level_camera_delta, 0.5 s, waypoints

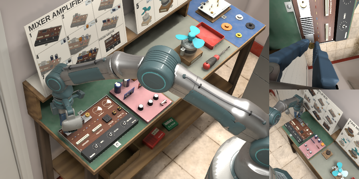R -136 1379 926, 7 99 -14, 37 -16 -91, 16. Base. Camera 1429, 6 77 63, 100 -8 0

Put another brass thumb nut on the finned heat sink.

R499510500501492501484 B500500500
